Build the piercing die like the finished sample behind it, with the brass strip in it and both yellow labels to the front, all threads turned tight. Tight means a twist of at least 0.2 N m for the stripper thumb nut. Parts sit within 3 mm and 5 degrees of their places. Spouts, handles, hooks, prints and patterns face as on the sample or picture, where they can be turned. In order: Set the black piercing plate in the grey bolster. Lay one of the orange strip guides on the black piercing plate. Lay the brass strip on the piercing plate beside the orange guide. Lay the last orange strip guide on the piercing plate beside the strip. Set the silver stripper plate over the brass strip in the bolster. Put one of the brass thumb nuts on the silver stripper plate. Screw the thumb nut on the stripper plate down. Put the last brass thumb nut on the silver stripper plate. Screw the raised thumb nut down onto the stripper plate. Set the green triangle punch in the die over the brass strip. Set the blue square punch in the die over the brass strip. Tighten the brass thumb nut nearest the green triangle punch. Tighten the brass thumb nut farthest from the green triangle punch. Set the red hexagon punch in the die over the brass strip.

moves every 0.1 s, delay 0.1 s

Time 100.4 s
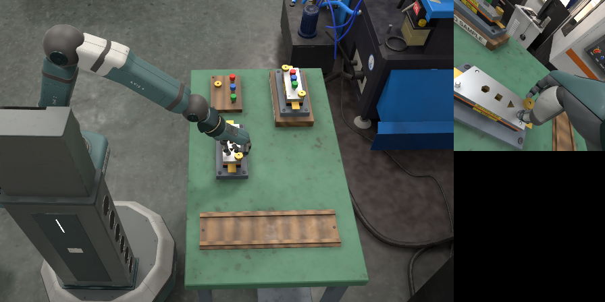C553 R510772456500600500599500490019t516525625i516576626m507543574e405673462

R527500489i501491500
R525501505500498501500i501497500
R505500517500496500500i500500499
R492498516i500501500
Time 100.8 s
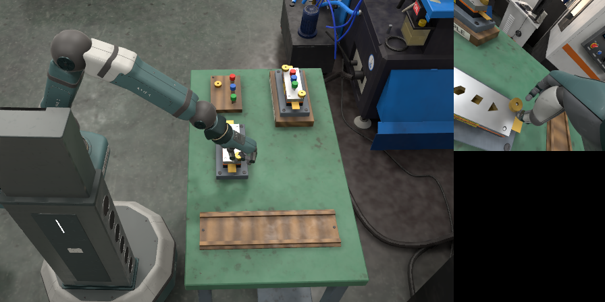C553 R516772451499600500599501487016t514525625i515567626m507543574e411675461

R491499509t505501500
R494501502t504502499i500501500
hold
Rt500501500
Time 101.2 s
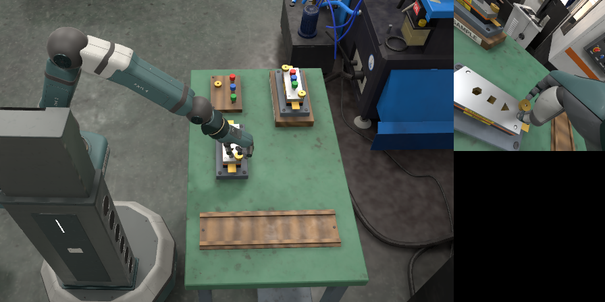C553 R512772456500600500600500490016t515525624i515568626m507543574e408674462

Rt499500500
R500498500
R500487501
R500478504500499500500t500497500i500503500
